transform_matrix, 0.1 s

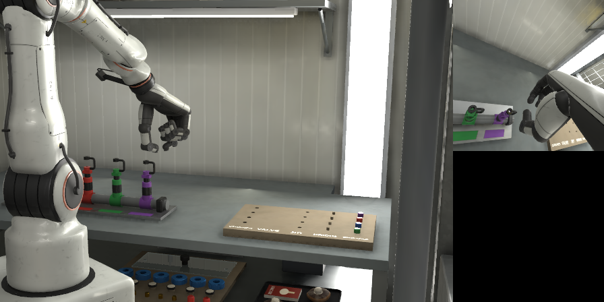R 510 225 170, 0 0 -100, 100 8 0, 7, tips 25 46 155, 25 87 157, 9 61 105, -14 57 94, -30 55 85. Base. Camera -445 -993 472, 69 70 -19, 71 -70 1
matrix: -0.078 0.997 -0.005 0.510 0.997 0.078 -0.001 0.225 -0.001 -0.005 -1.000 0.170; gripper: 0.007; thumb: 0.025 0.046 0.155; index: 0.025 0.087 0.157; middle: 0.009 0.061 0.105; ring: -0.014 0.057 0.094; little: -0.030 0.055 0.085
base: 0.000 0.000 0.000

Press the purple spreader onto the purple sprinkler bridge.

matrix: -0.060 0.998 -0.005 0.546 0.998 0.060 -0.002 0.178 -0.001 -0.005 -1.000 0.163; gripper: 0.008; thumb: 0.024 0.045 0.155
